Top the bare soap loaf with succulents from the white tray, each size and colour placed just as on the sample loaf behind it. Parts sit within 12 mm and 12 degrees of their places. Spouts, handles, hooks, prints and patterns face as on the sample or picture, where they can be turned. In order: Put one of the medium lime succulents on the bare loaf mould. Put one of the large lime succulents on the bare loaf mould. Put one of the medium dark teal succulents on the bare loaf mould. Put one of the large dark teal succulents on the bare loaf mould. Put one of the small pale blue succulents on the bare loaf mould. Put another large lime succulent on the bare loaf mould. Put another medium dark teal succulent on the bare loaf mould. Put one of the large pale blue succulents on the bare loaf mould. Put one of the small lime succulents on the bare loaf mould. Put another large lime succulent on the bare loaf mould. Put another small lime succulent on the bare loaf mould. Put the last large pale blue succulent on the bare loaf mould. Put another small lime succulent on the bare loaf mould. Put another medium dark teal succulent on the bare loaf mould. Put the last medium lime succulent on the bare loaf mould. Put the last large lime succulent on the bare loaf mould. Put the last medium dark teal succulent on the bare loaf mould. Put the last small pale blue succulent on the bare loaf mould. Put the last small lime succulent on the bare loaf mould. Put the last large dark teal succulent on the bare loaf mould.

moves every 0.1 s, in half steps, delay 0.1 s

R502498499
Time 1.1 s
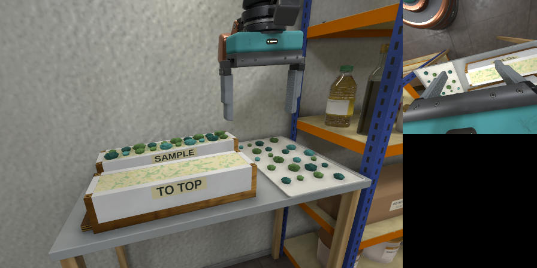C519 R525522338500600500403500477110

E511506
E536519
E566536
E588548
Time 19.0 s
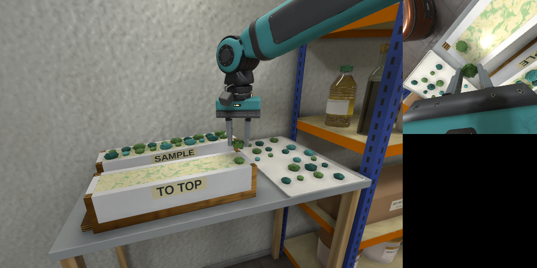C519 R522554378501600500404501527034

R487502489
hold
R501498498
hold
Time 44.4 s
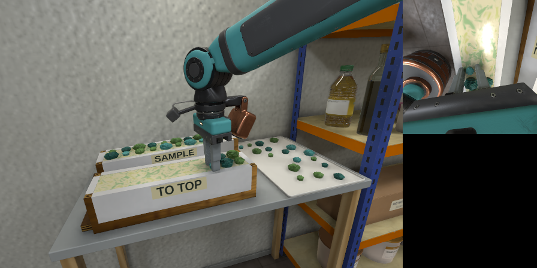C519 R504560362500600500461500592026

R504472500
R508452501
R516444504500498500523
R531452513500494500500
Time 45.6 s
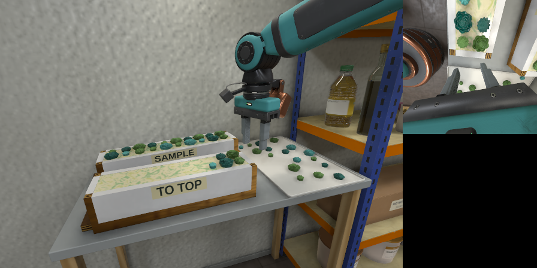C519 R536554376500600499443500582049

R606564547501480498500
R606568546503480500500
R604566547503482500500
R599562542501482498500
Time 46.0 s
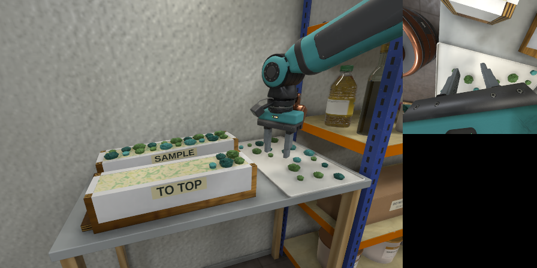C519 R555566385500600500433500574049

R586554536500484500500
R562540528500488500500
R542526518501492499500
R522510509
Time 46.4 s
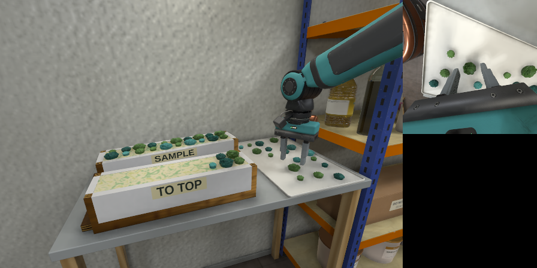C519 R569576392499600499426500568049

R510502502
hold
hold
hold
R501508499
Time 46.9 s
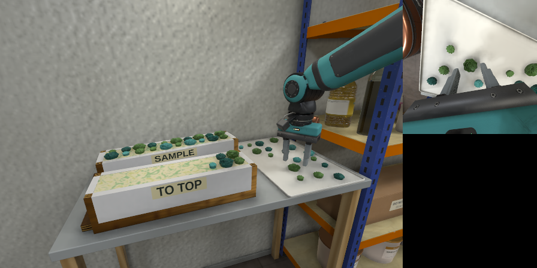C519 R571577392500600500426500567049

R501518499
R501524499
R500522500500500500497
R501516499500500500496
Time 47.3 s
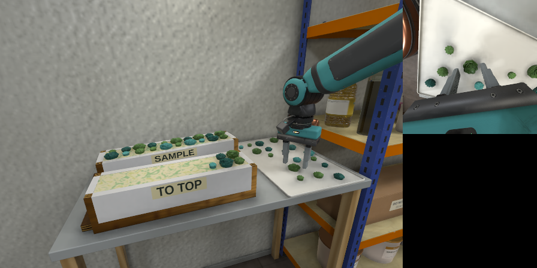C519 R571580393500600500426500567049

R501510499500500500497
R501504499
R501500499500500500497
hold
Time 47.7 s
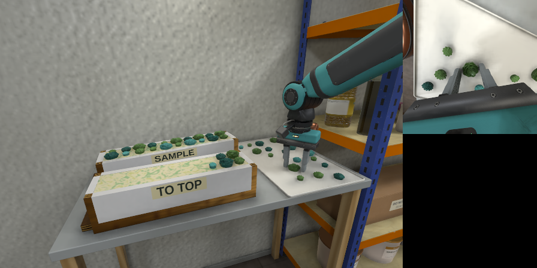C519 R571582393500600500426500567043

R501498499500500500497
hold
R501498499501500501497
hold
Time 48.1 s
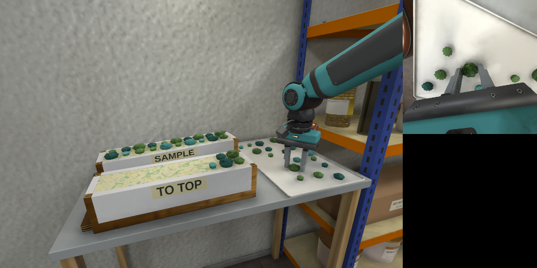C519 R571582393501600500426501567037

R500496497500500500497
hold
hold
R500498500
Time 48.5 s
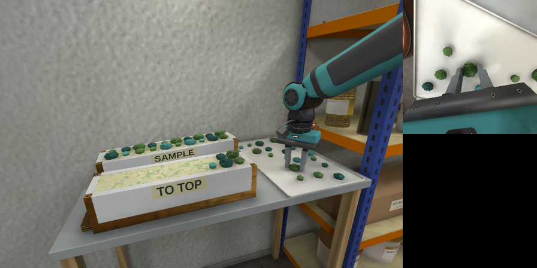C519 R571582392500600500426500567034

hold
hold
R501498499
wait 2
R500488500
R500474500
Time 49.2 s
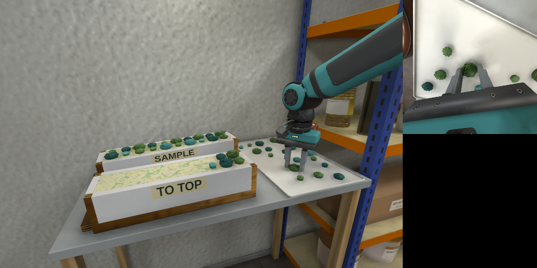C519 R571582393500600500426500567034

R496452498
R489436494
R471432489
R449438482500498500500
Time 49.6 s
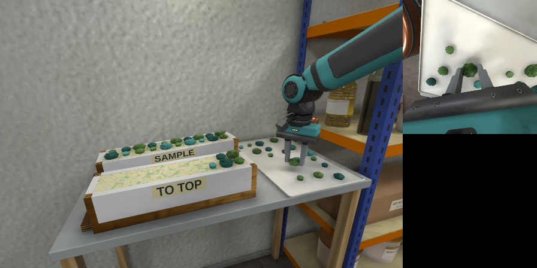C519 R570576393500600500426500567034

R423444475
R404444471500496500500
R394442465
R392442465500496503500
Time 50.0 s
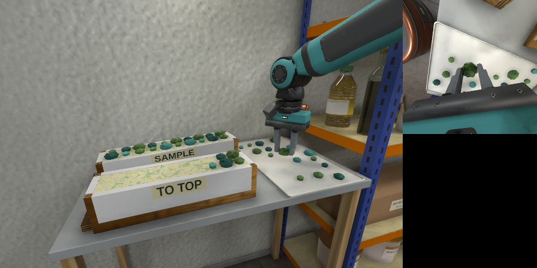C519 R558565389501600500425501566034

R390444465500496503500
R391448465498494501500
R387460465
R386474462498496501500
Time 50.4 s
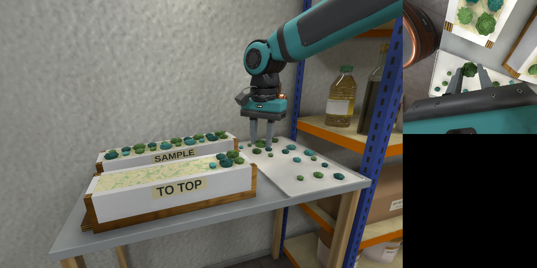C519 R538555383500600500423500564034

R383490464500496503500
R385498462501496502500
R393506465501496502500
R407510469
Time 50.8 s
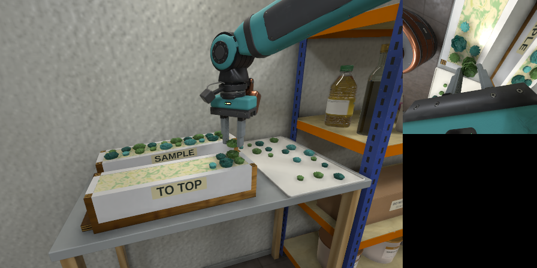C519 R516552376500600500421500562034

R434510478498498501500
R458508485498498501500
R481502492
hold
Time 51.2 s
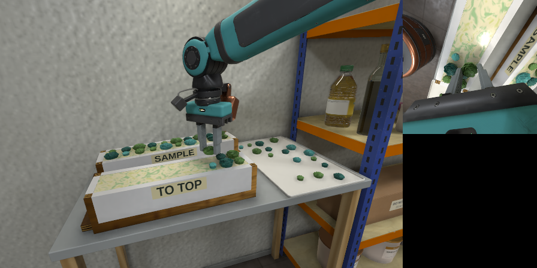C519 R503554372501600500420500561034

hold
hold
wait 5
R504506499
R504516499
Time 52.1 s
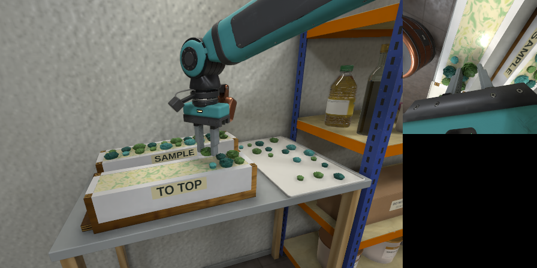C519 R501555371500600500420500560034

R503522498
R502520499
R502516499
R502510499500500500508
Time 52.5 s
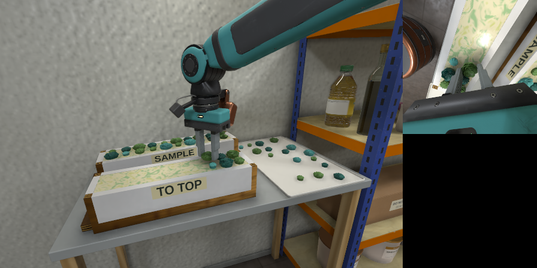C519 R502558371500600500420500560034

R502504499
R502500499
hold
hold
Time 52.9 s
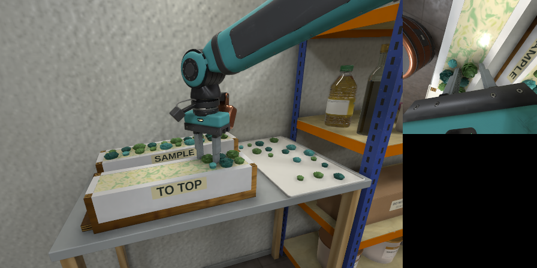C519 R501560371500600500420500560042

hold
R502486499
R503474498
R506454501
R511446504501500502497
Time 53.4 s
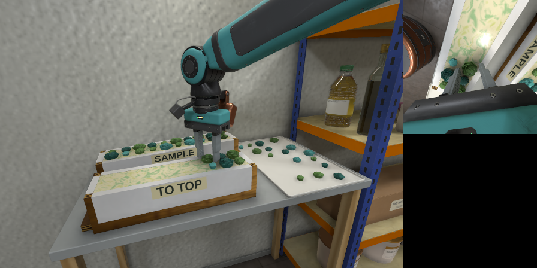C519 R502558371500600500420501560042

R524452515
R539468525500500500500
R561488541
R581500554
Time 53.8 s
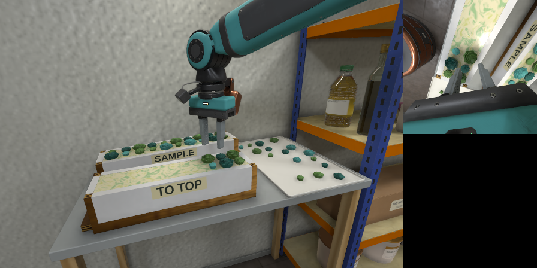C519 R506551375500600500420500560039

R595506563
R601510567
R602518568
R602526568
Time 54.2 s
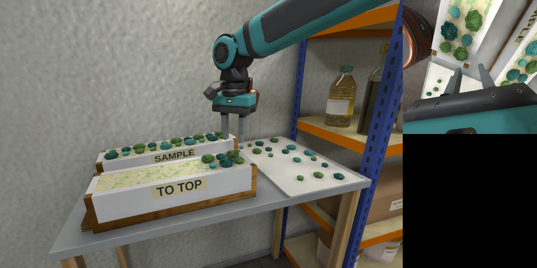C519 R523552386500600499420500560039

R601536567
R599540565
R597544565
R597544565
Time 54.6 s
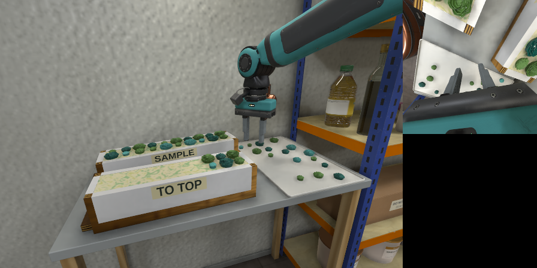C519 R541559399500600499420500560039

R597544565
R598544566
R597544565
R595542563
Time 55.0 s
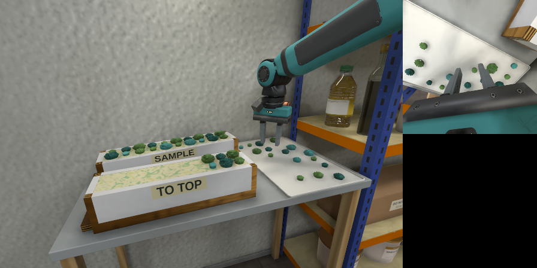C519 R558568411500600499420500560039

R588538557
R576534551
R556524538
R536514525
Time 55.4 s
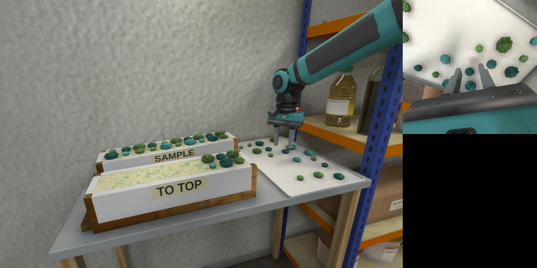C519 R573575421500600500420500560039

R518506511
hold
hold
hold
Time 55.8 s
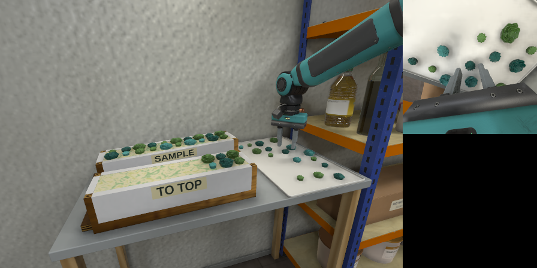C519 R577577424500600500420500560039

hold
hold
hold
R499496498
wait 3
R502508499
R502518499
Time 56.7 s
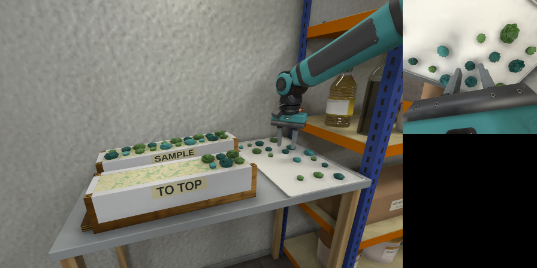C519 R576577424500600500420500560039

R502524499
R502522499500500500497
R500516497
R500512497500500500497
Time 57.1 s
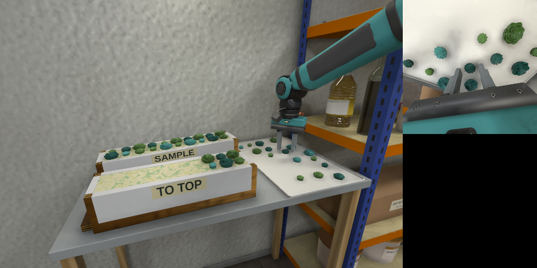C519 R577581424500600500420500560036

hold
R502502499500500500497
hold
R502498499500500500497
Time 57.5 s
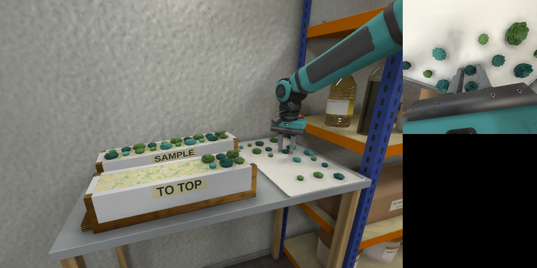C519 R577582424500600500420500560030

hold
R499496498501500502497
hold
hold
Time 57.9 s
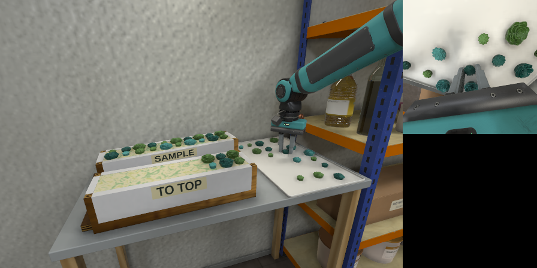C519 R577582424500600500420500560025

R502498499
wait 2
R502486499
R500472497
R496450495
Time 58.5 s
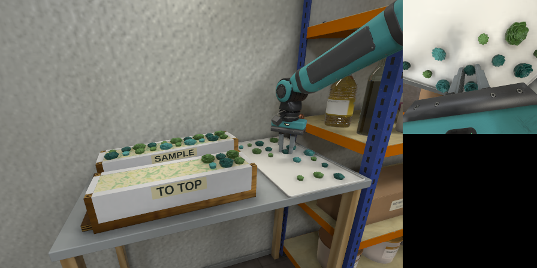C519 R577582424500600500420500560025

R488438491500502500500
R470438480500504500500
R453448468500508500500
R428458452500510500500
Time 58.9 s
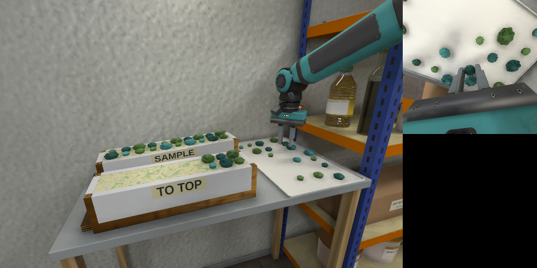C519 R575574423500600500421500561025

R412460440500514500500
R399460431500514500500
R396462428500516500500
R396462430500516500500
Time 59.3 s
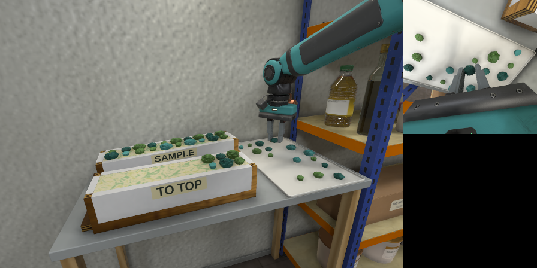C519 R560565413500600500426500567025

R396462431499516501500
R397462431499514501500
R396462432499514501500
R398462431499516501500
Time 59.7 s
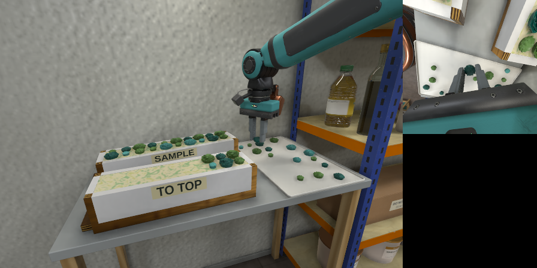C519 R540559400500600500433500574025

R396466431499516502500
R395476429499516502500
R394486428500516500500
R393494429500516500500
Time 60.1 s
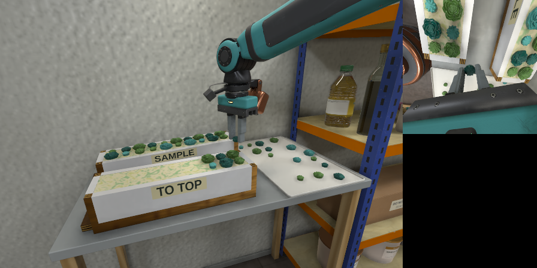C519 R521553388500600500441500580025

R396500429499516502500
R404504434499514502500
R416506443499512502500
R438504456499510502500
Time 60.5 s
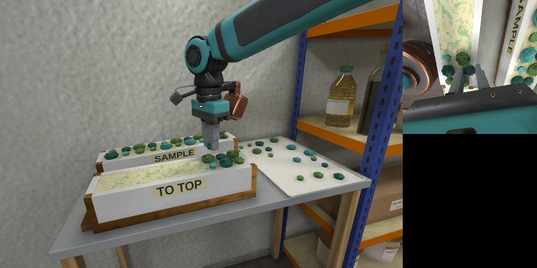C519 R502553375501600500449500586025

R459504472
R483502486
hold
hold
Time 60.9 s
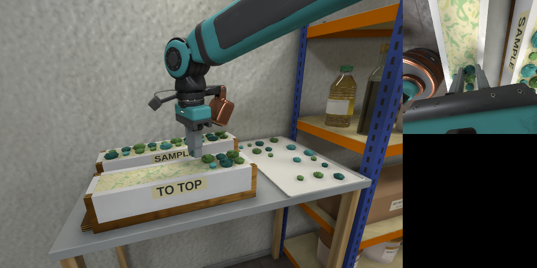C519 R493555369500600500453500588025

R503496499
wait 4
R503496499
hold
hold
R503508499
R503518499
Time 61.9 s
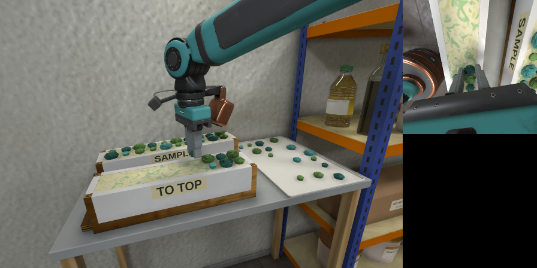C519 R493555369500600499453500588025

R503524499
R503522499
R504514497
R501510498502500501508
